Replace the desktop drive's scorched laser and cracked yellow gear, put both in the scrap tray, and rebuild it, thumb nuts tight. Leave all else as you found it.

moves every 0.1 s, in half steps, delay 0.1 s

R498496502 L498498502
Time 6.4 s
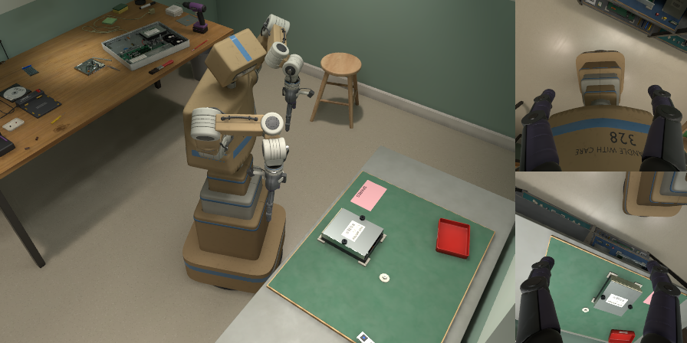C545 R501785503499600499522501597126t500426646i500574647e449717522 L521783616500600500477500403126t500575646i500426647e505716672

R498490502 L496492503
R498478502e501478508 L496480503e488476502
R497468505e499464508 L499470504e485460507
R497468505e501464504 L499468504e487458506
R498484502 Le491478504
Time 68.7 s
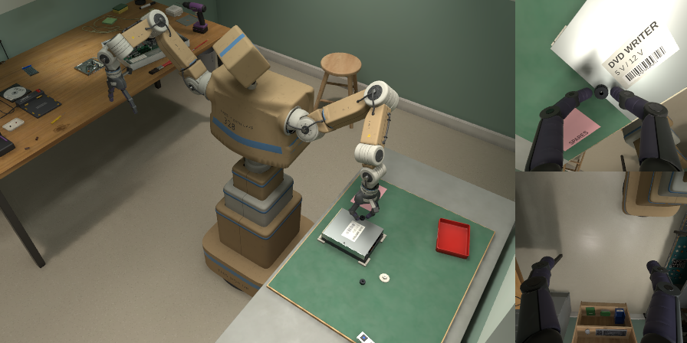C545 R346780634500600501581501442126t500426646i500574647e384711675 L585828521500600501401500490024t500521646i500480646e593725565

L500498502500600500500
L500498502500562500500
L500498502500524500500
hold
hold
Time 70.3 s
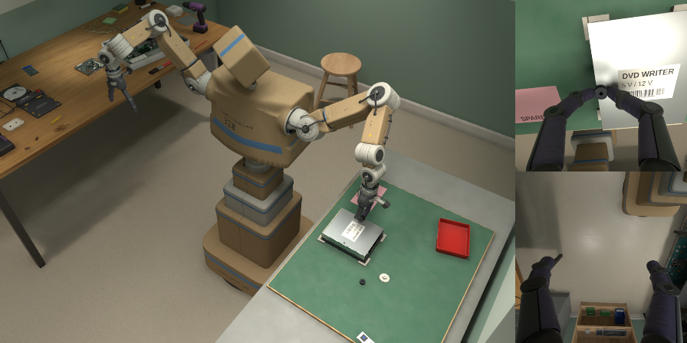C545 R346780634500600501581501442126t500426646i500574647e384711675 L585828521500600500443500418014t500516645i500485646e595727567

L500498502500378500500
L500498502500380500500
L500496502500380500500
L500496502500378500500
L500496502500378500500
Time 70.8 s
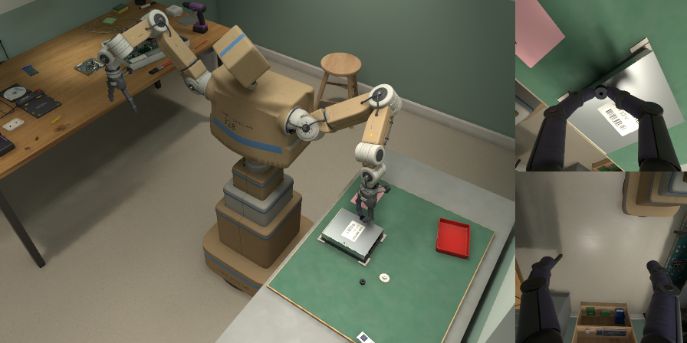C545 R346780634500600501581501442126t500426646i500574647e384711675 L585828521500600500545500411014t500516645i500485646e597730567

L500496502500380500500
L500498502500378500500
L500498502500380500500
L500496502500376500500
L500496502500376500500
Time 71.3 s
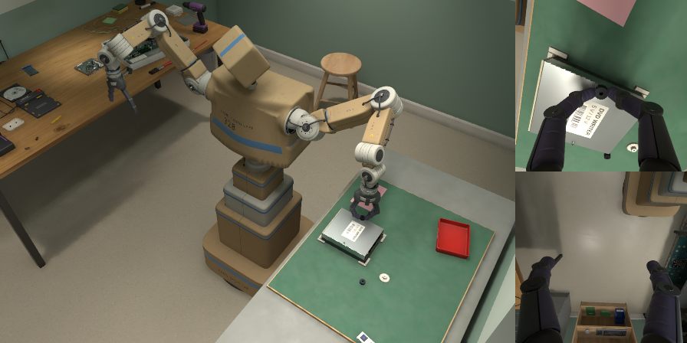C545 R346780634500600501581501442126t500426646i500574647e384711675 L585828521500600500600500496014t500516645i500485646e599733568

L500496502500378500500
L500496502500380502500
L500498502500380502500
L500498502500378500500
L500496502500378500500
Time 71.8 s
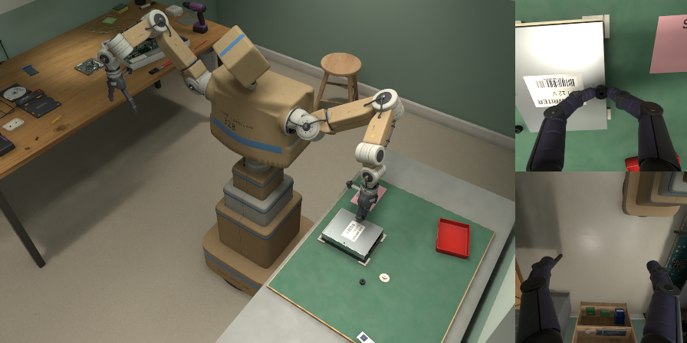C545 R346780634500600501581501442126t500426646i500574647e384711675 L585828521500600500552500585014t500516645i500485646e601736568

L500496502500376500500
L500498502500380500500
L500496502500384500500
L500496502500398500500
L500498502500438500500
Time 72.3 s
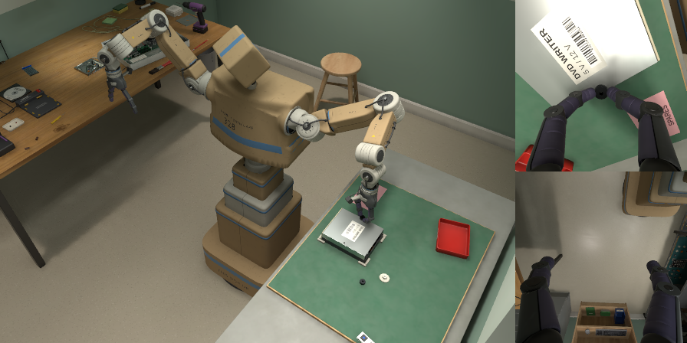C545 R346780634500600501581501442126t500426646i500574647e384711675 L585828521500600500452500588014t500516645i500485646e602738568

L500496502500476500500
hold
hold
L500498502500502500500t500492497i500511496
L500498502500510500500t500497499i500504499
L500496502500544500500t500501500i500499500
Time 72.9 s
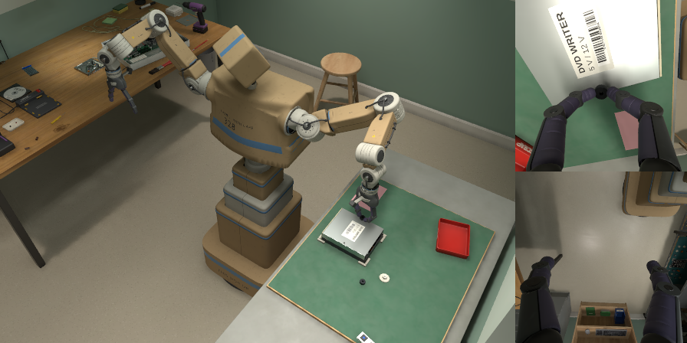C545 R346780634500600501581501442126t500426646i500574647e384711675 L585828521500600500437500578014t500516645i500485646e602739568

L500496502498580500500t500503500i500497500
L500498502498606500500t500503500i500497500
L500498502500618500500e498496498
L500498502500620500500
L500498502500622500500t500501500i500498500
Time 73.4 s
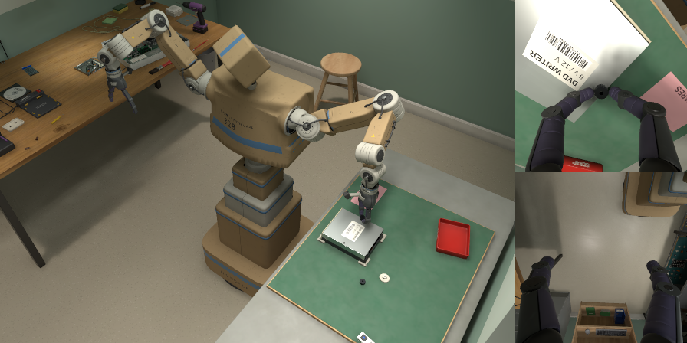C545 R346780634500600501581501442126t500426646i500574647e384711675 L585828521500600500501500600021t500519646i500482646e602737568

L500498502500620500500
L500496502500620500500t500501500
L500496502500622500500
L500496502500620500500i500499500
L500498502500622500500
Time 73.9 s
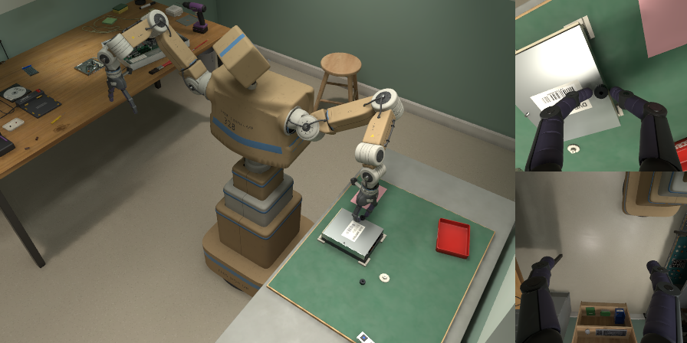C545 R346780634500600501581501442126t500426646i500574647e384711675 L585827521500600500588500548024t500520646i500480646e600735568

L500498502500622500500
L500498502498620500500
L500496502498622500500
L500496502500622500500
L501498504500622500500
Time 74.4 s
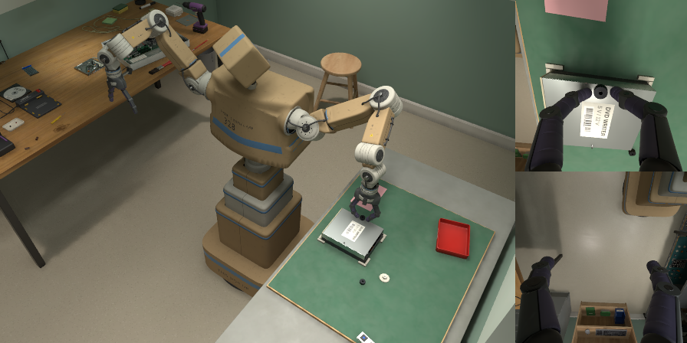C545 R346780634500600501581501442126t500426646i500574647e384711675 L585828521500600500584500446025t500521646i500479646e598732568

L500498502500622500500
L500498502500622500500
L500496502500620500500
L500496502500622500500
L500498502500620500500
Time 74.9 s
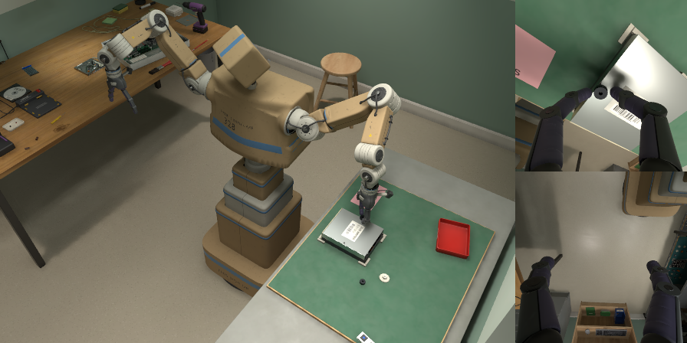C545 R346780634500600501581501442126t500426646i500574647e384711675 L585828521500600500503500400025t500521646i500479646e596728567

L500498502498620500500
L501498504498622502500
L501498504500622500500
L500498502500624500500
L500496500500622500500
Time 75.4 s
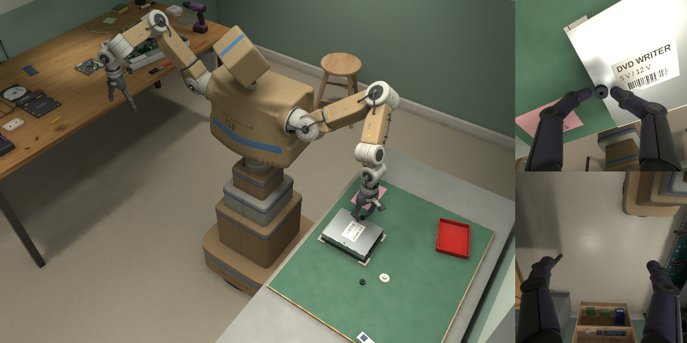C545 R346780634500600501581501442126t500426646i500574647e384711675 L585828521500600500409500458025t500521646i500479646e593726566

L502496502500612500500
L500498502500602500500
L500498502500564502500
hold
L500498502498504500500
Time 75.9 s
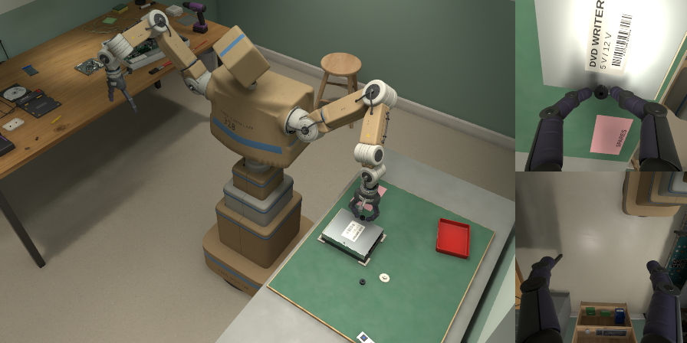C545 R346780634500600501581501442126t500426646i500574647e384711675 L585828521500600500410500545025t500521646i500479646e591723565

hold
L500496502500500500500
hold
L500498502
hold
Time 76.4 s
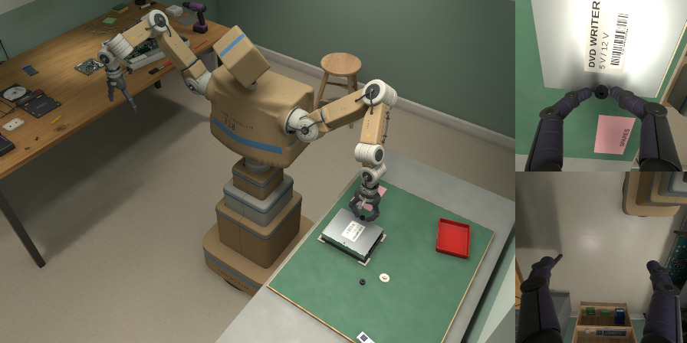C545 R346780634500600501581501442126t500426646i500574647e384711675 L585827521500600500411500546025t500521646i500479646e591723565

hold
L500498502500498500500t500496500i500504500
L500496502500490500500
L500496502500456500500t500496500i500504500
L500498502500420500500t500496500i500505500
L500498502500394500500t500501500
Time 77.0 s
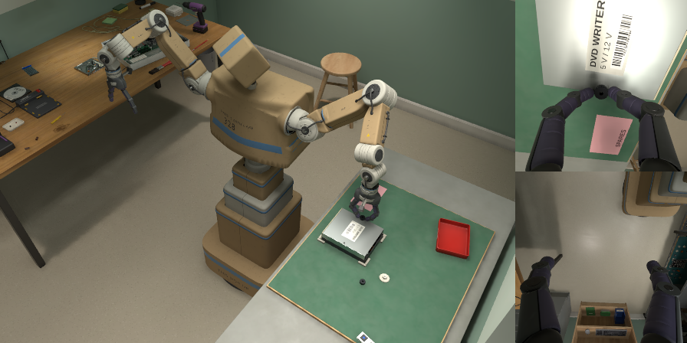C545 R346780634500600501581501442126t500426646i500574647e384711675 L585827521500600500406500535018t500517646i500483646e591723565

L500498502500384500500t500499500i500501500
L500498502500378500500t500495498i500507497
L500498502500378500500t500490497i500512495
L500496502500378498500t500489495i500516493
L500496502500380498500t500490496
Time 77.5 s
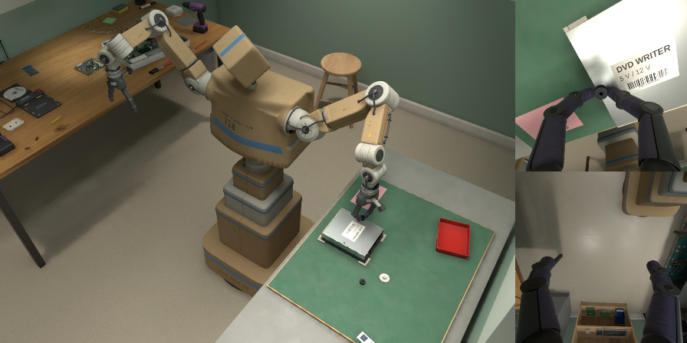C545 R346780634500600501581501442126t500426646i500574647e384711675 L585828521499600500420500440015t500516646i500484646e594726566

L500496502500378500500t500489496i500516494e515516503
L500496502500378500500
L500496502500380500500
L500496502500378500500
L500498502500378500500
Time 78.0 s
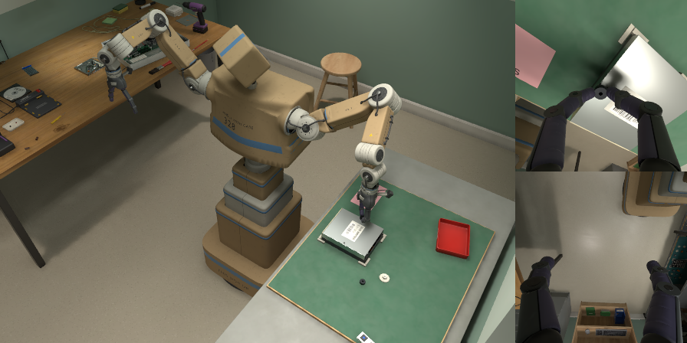C545 R346780634500600501581501442126t500426646i500574647e384711675 L585827521500600500514500401014t500515646i500485646e597730567

L500498502500378500500
L500496502500380500500
L500496502500378500500
L500498502500380500500
L500498502500378500500
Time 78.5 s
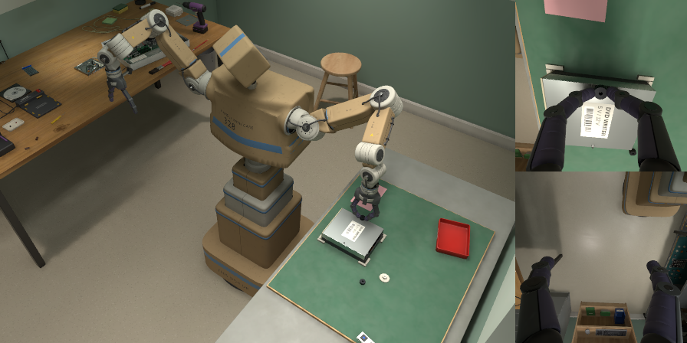C545 R346780634500600501581501442126t500426646i500574647e384711675 L585827521500600500593500464014t500515646i500485646e599732568

L500496502500380500500
L500496500500376500500
L500496500500380500500
L500496500500378500500
L500498502500378500500
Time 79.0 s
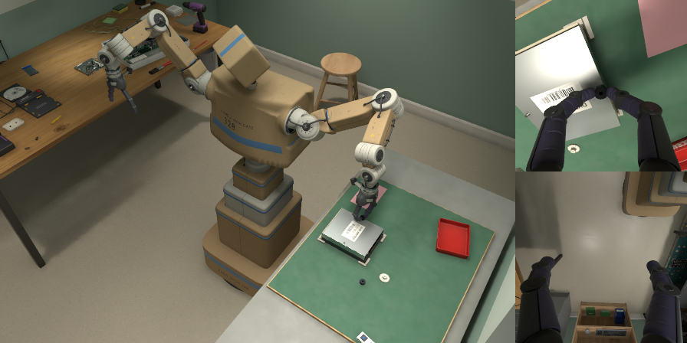C545 R346780634500600501581501442126t500426646i500574647e384711675 L585827521500600500576500565014t500515646i500485646e600735568

L500498502500378500500
L500496502500378500500
L500496502500378500500
L500498502498388500500
L500498502498398500500
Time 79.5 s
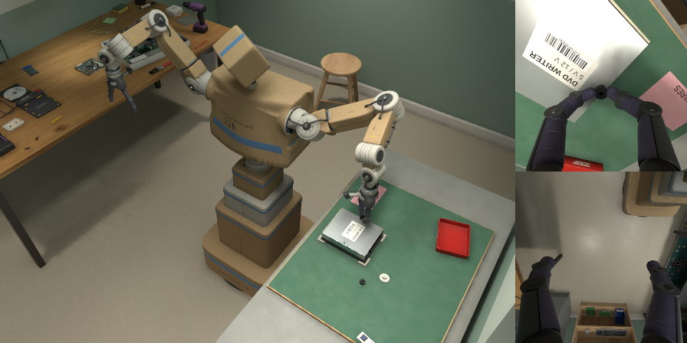C545 R346780634500600501581501442126t500426646i500574647e384711675 L585827521500600501480499598014t500515646i500485646e602737568

L500496502500438500500
L502496502500474500500
hold
hold
L500498502500504500500t500492497i500512496
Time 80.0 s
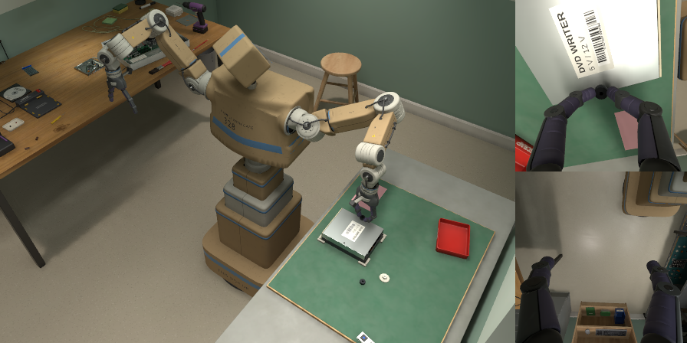C545 R346780634500600501581501442126t500426646i500574647e384711675 L585827521500600500436500577014t500515646i500485646e602739568

L500498502500512500500t500497499i500504499
L500498502500544500500t500501500i500499500
L500498502500580500500t500503500i500497500
L500498502500604500500t500504500i500496500
L500496502500618500500
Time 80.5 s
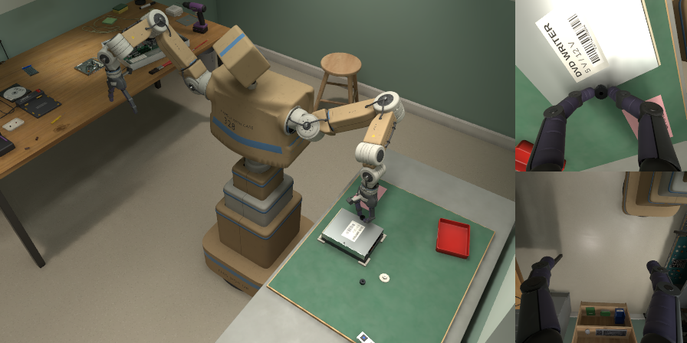C545 R346780634500600501581501442126t500426646i500574647e384711675 L585827521500600500461500592017t500517646i500483647e602738568

L500496502500620500500
L500498502500624500500t500501500
L500498502500622500500i500499500
L500498502500622500500
L500496502500622500500
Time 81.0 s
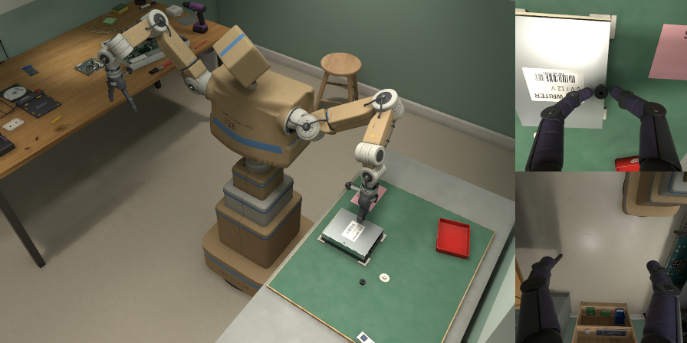C545 R346780634500600501581501442126t500426646i500574647e384711675 L585827521500600500560500580024t500521646i500480647e600735568

L500498502500622500500
L500498502500624500500
L500498502500620500500
L500496502500620500500
L500496502500620500500
